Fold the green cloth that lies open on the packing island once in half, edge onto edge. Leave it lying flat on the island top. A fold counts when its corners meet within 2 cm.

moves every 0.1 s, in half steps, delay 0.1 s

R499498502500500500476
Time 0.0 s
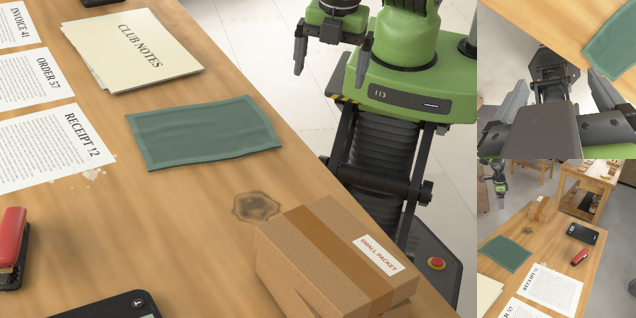C539 R544683533500600500405500531094e574604587

R493500512500496500500
R481506524500490500460
R462518544500480500460
R445530563500468500460
R436544575500462500460
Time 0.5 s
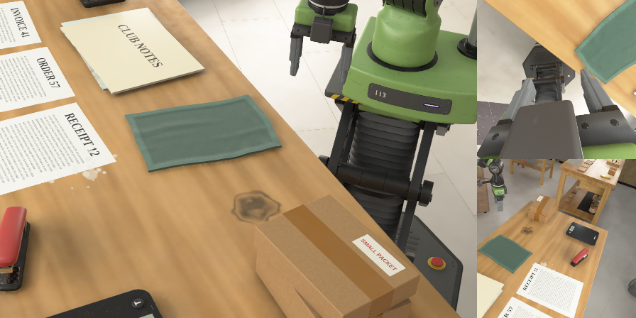C539 R538686539500600500402500521066e573604589

R436554575500462500465
R440564570500462500500
R444570565500460500500
R452576558500460500500
R457584551499462502500
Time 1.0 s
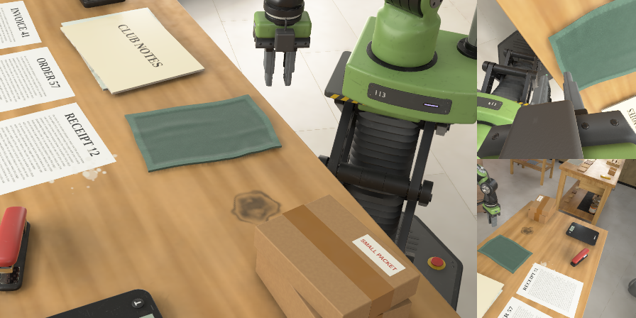C539 R521704558501600500402501482023e564607589

R468578541499468502500
R480560526500474500500
R492534514500484500500
R498512506
hold
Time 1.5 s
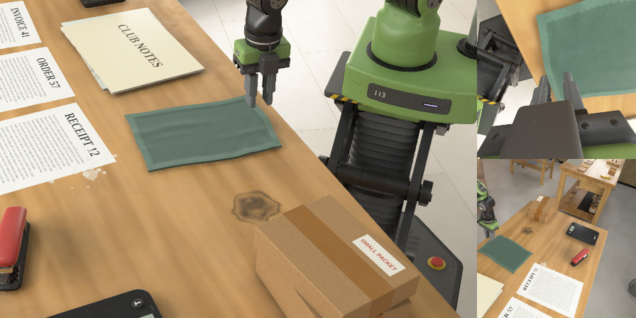C539 R516718564501600500407501464023e556612586

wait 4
R502496501
hold
hold
R501500503
R503510503
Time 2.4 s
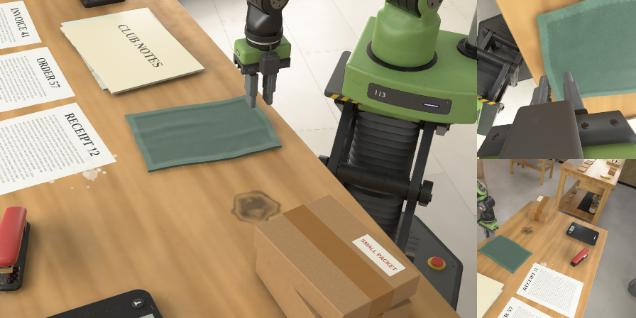C539 R516717564500600500407500464023e556612586

R506524502
R506532502
R504534502499500502500
R502528501
R502522501
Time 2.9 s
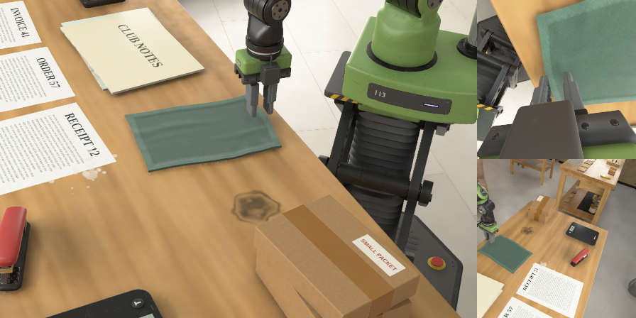C539 R517724564500600500407500464023e554615584

R501514503
R501510503
R501506503
R501504503
hold
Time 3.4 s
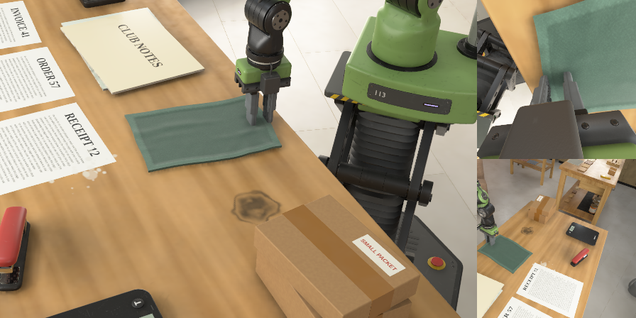C539 R517728564499600500407499464023e552617582

hold
R499504502500500500490
R497504501500500500490
R497502501500500500490
R496504500
R496504500500500500490
R496502500501500498493
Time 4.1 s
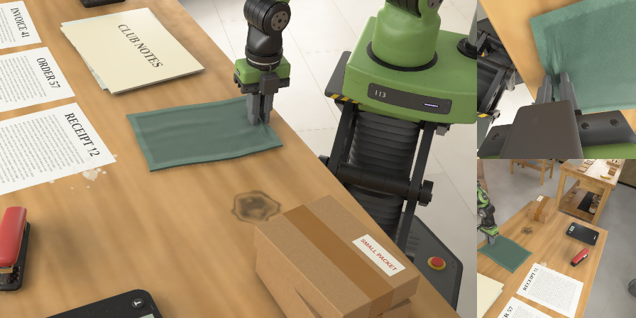C539 R517728564499600500407499464012e552617582

R497504501501500498494
hold
hold
hold
R499502502500500500490
hold
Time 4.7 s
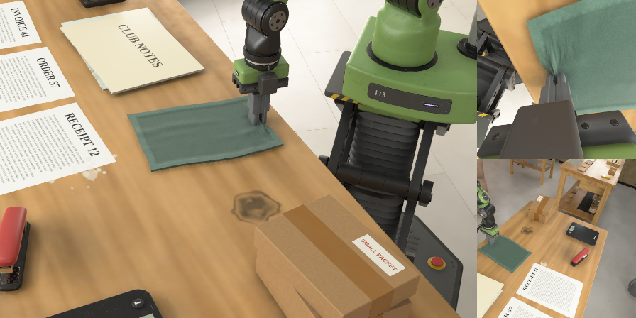C539 R516728563500600500407500464004e551618582

R497492501
R492480499
R483466495
R473454491
R462446488
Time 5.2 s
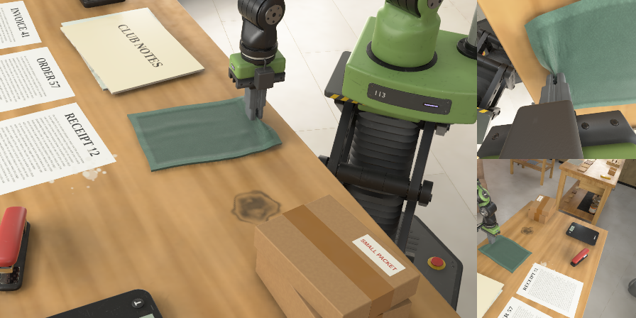C539 R514723562500600500407500464004e552617583

R451442483499500502500
R440446479
R434452476498500504500
R430466475
R434478476497500503500
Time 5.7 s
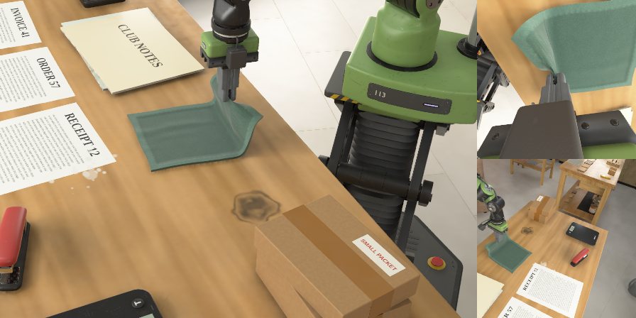C539 R497710556498600500407498464004e548619584

R458490486
R484494496
hold
hold
R497498501
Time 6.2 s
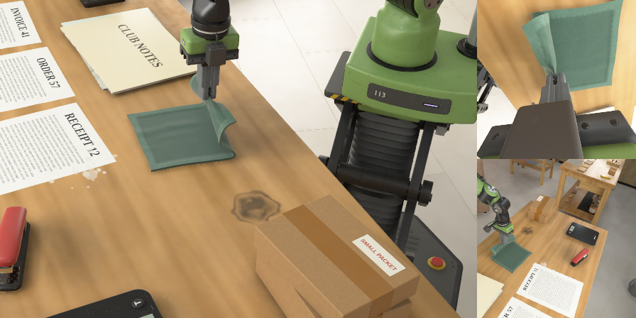C539 R492708554498600498407497464004e545622583

R483500495501500503500
R464504487
R451516481500500504500
R444528478498500504500
R440538477
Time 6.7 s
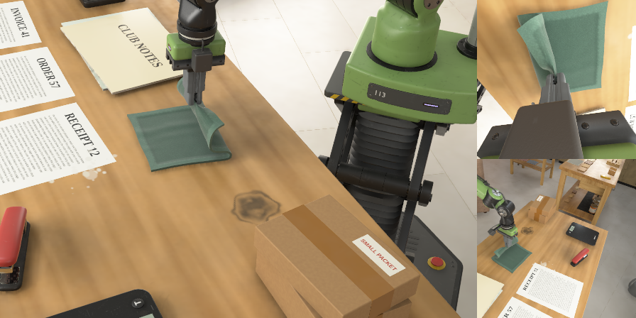C539 R483712550496600499407496464004e538630581

R441544479498500504500
R445546481
R451540483498500504500
R462530486
R473520491498500504526
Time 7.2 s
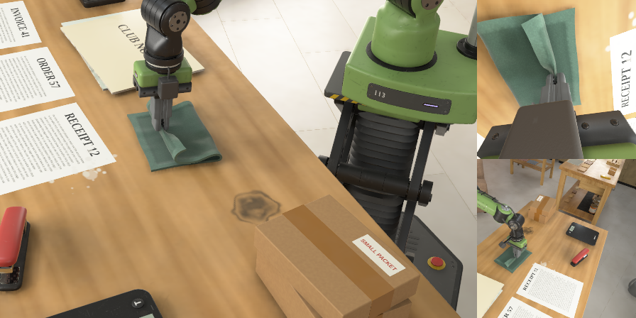C539 R469723545494600499407494464004e527650579

R486508496
hold
hold
hold
hold
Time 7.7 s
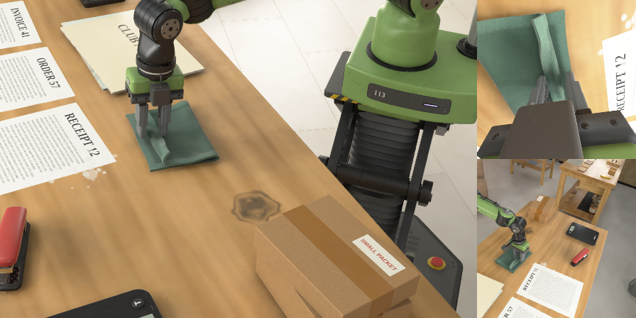C539 R467724545493600498407493464030e526653578

hold
R502496501
R500496500
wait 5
R504498502
hold
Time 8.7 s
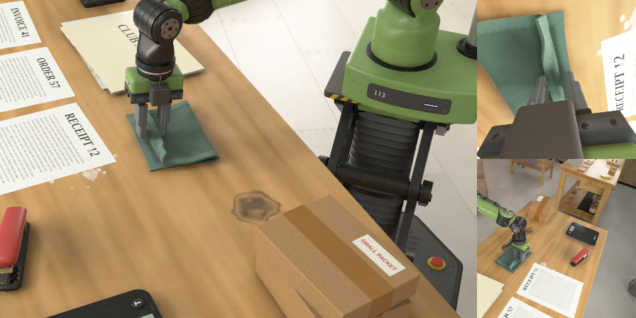C539 R467724544493600498407493464030e526654578

R504496502
hold
hold
hold
R501490503498500499500
R501480503498500499515
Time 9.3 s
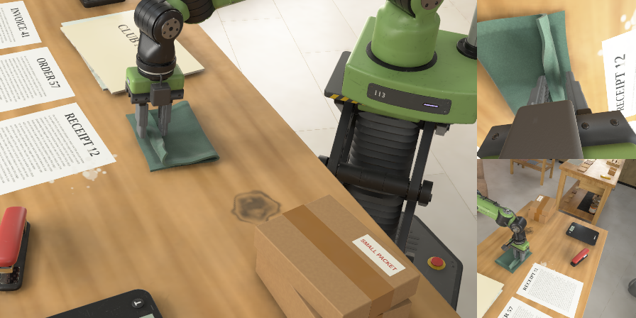C539 R467724544493600498407493464030e526653578

R500464504
R503448508500498500540
R508430517
R513420525500500500540
R519418532500502500531
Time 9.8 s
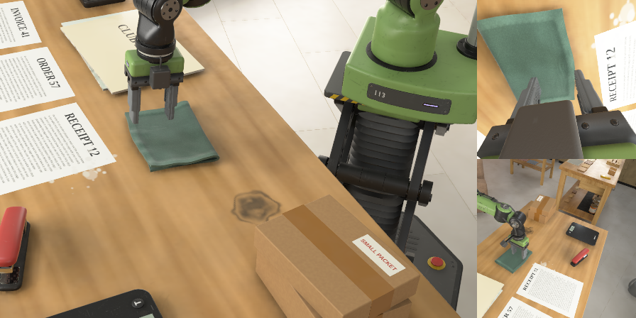C539 R467714546493600497407493463063e527648580

R520424535
R519442528
R514462519
R507480509
hold
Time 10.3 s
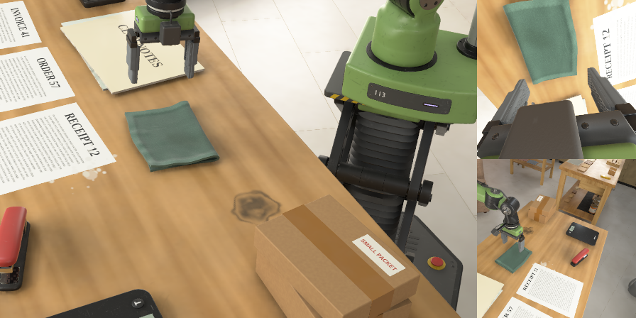C539 R471697553493600497407493464094e532634586

hold
hold
hold
hold
hold
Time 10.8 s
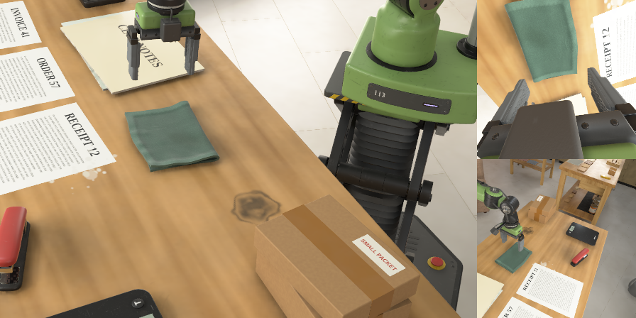C539 R471697553493600498407493464094e532635586

hold
hold
hold
hold
hold
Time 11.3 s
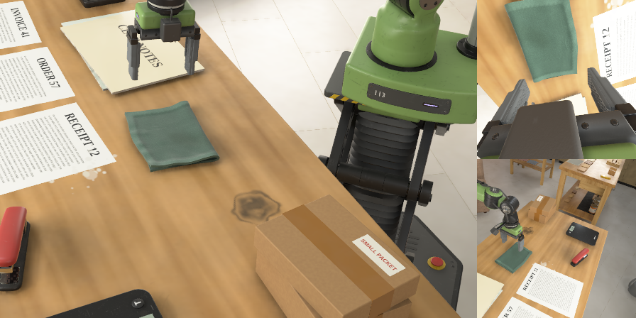C539 R471697553493600498407493464094e532635586

done
